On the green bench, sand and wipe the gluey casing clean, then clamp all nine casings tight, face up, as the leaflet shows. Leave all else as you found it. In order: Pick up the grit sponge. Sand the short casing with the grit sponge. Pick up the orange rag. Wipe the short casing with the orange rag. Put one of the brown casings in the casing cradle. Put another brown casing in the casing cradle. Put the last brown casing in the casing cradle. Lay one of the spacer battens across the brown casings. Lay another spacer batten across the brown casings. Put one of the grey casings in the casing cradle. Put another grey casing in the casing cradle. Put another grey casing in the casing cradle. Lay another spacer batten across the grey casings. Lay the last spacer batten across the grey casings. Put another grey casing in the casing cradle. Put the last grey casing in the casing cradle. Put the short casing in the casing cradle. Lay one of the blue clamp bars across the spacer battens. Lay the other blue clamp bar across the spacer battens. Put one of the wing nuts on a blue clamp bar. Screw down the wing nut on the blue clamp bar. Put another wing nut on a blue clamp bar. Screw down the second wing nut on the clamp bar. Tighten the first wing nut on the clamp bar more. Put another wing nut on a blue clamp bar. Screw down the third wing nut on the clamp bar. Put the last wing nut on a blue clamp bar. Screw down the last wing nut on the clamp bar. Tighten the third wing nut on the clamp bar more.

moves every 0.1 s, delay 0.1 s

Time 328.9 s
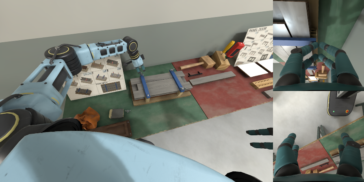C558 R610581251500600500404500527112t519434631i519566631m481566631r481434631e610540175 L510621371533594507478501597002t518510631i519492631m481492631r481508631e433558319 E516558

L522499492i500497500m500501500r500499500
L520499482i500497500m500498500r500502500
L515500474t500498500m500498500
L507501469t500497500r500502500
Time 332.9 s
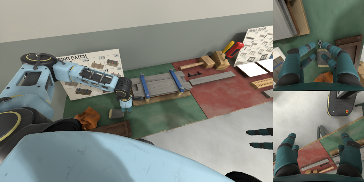C558 R610581251500600500404500527112t519434631i519566631m481566631r481434631e610540176 L486636304500600501504501400014t519515631i519485631m481485631r481515631e413561312 E516558

L499505498
hold
hold
hold
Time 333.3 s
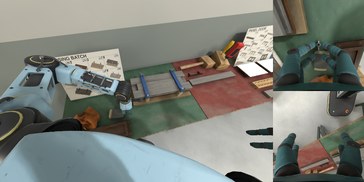C558 R610581251500600500404500527112t519434631i519566631m481566631r481434631e610540176 L485639303500600501509501400014t519515631i519485631m481485631r481515631e413563311 E516558

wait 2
L499507500
L498514500499500500500
L498519500
L498519500
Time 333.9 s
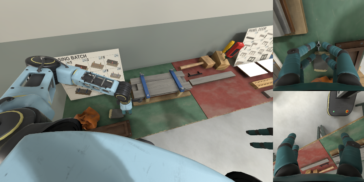C558 R610581251500600500404500527112t519434631i519566631m481566631r481434631e610540176 L485641303500600500509500400014t519515631i519485631m481485631r481515631e413564312 E516558

L499518499
L499515499
L499510499
hold
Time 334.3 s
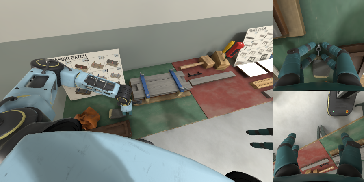C558 R610581251500600500404500527112t519434631i519566631m481566631r481434631e610540176 L485648303499600500509500400014t519515631i519485631m481485631r481515631e414567311 E516558

hold
Lt500495500i500505500m500505500r500496500
hold
Lt500495500m500505500r500496500
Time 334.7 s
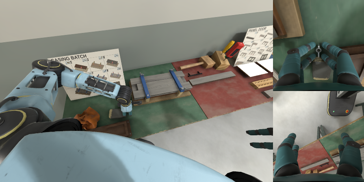C558 R610581251500600500404500527112t519434631i519566631m481566631r481434631e610540176 L485649303500600500509500400013t519514631i519486631m481485631r481515631e414567311 E516558

Lt500495500i500505500m500505500r500495500
L499500499t500495500i500505500m500505500
Lt500495500i500505500m500505500r500495500
Lt499500500i500499500m500502500r500498500
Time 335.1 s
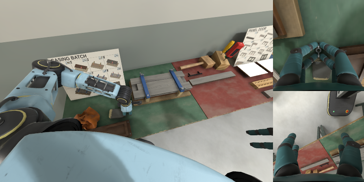C558 R610581251500600500404500527112t519434631i519566631m481566631r481434631e610540176 L485649303500600500509500400001t519508631i519491631m481491631r481510631e414567311 E516558

Lt500496498i500507497m500506497r500494498
Lt500492495i500513493m500512493r500489494
Lt500489494i500518491m500516491r500484492
hold
Li500516492
hold
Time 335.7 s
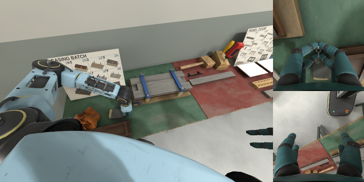C558 R610581251500600500404500527112t519434631i519566631m481566631r481434631e610540176 L485649303500600500509500400000t519507630i519492631m481493630r481508631e414567311 E516558

hold
L500491500
L501480500500500499500
L508467503500499499500e502485505
L515458506500498500500
L525453510500497500500
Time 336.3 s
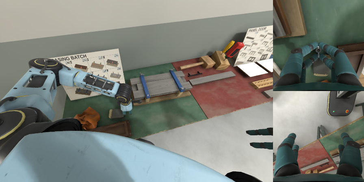C558 R610581251500600500404500527112t519434631i519566631m481566631r481434631e610540176 L486643303500600500509500400000t519507630i519492631m481493630r481508631e413565311 E516558

L531453512500496500500
L535455514500496500500
L538458515500496500500
L544467517500496500500e541486514
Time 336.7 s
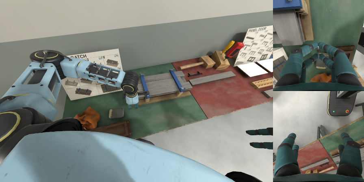C558 R610581251500600500404500527112t519434631i519566631m481566631r481434631e610540176 L496627307500600500513500401000t519507630i519492631m481493630r481508631e421559316 E516558

L549478519500496500500
L550489520
L547497518500497499500
L537503515501498499500
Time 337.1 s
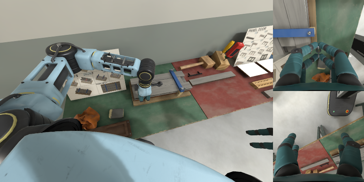C558 R610581251500600500404500527112t519434631i519566631m481566631r481434631e610540176 L512618314499600499518499402000t519507630i519492631m481493630r481508631e436556320 E516558

L526506511
L514505506
hold
hold
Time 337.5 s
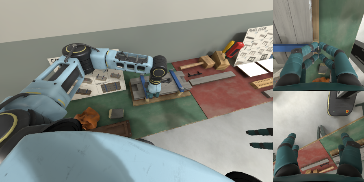C558 R610581251500600500404500527112t519434631i519566631m481566631r481434631e610540176 L523620318500600499520500402000t519506630i519492631m481493630r481508631e447557320 E516558

hold
hold
Lt500491496m500514493r500485492
hold
hold
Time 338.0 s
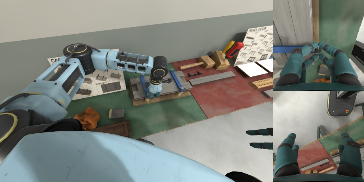C558 R610581251500600500404500527112t519434631i519566631m481566631r481434631e610540176 L523620319500600500519500402000t519507630i519492631m481493630r481508630e447557320 E516558

hold
L494501503
L488502506
L485503508
L486504507
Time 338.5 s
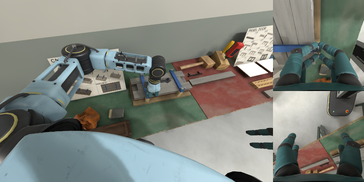C558 R610581251500600500404500527112t519434631i519566631m481566631r481434631e610540176 L521620320500600500519500402000t519507630i519492631m481493630r481508630e445557321 E516558

L491505504
L495506502
L498506500
L499506499
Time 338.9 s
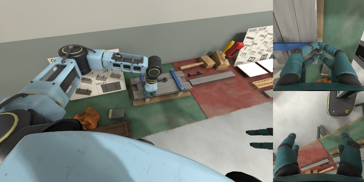C558 R610581251500600500404500527112t519434631i519566631m481566631r481434631e610540176 L519622322500600500519500402000t519507630i519492631m481493630r481508630e442558320 E516558

L499504499
hold
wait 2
L499500500
hold
